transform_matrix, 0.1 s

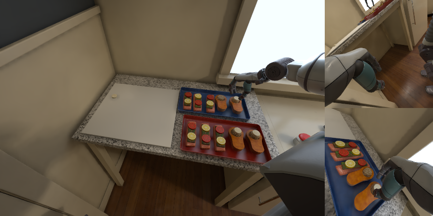R 512 -695 992, 0 -1 -100, 100 0 0, 39, tips 21 28 153, 30 88 155, 5 87 155. L 271 244 787, 5 -6 -100, -49 87 -8, 35, tips 22 -30 153, 30 -85 155, 6 -86 154. Base. Head -25 46. Camera 112 -34 1542, 63 -29 -72, -42 -91 0
right matrix: 0.001 1.000 -0.001 0.512 1.000 -0.001 -0.010 -0.695 -0.010 -0.001 -1.000 0.992; gripper: 0.039; thumb: 0.021 0.028 0.153; index: 0.030 0.088 0.155; middle: 0.005 0.087 0.155
left matrix: -0.868 -0.494 0.047 0.271 -0.496 0.866 -0.065 0.244 -0.009 -0.080 -0.997 0.787; gripper: 0.035; thumb: 0.022 -0.030 0.153; index: 0.030 -0.085 0.155; middle: 0.006 -0.086 0.154
base: 0.000 0.000 0.000
head: -0.434 0.804

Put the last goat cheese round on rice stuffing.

right matrix: -0.001 1.000 -0.002 0.534 1.000 0.001 -0.011 -0.657 -0.011 -0.002 -1.000 1.004; middle: 0.005 0.088 0.155
left matrix: -0.868 -0.494 0.047 0.271 -0.496 0.866 -0.065 0.244 -0.008 -0.080 -0.997 0.786; index: 0.031 -0.086 0.154
head: -0.433 0.803
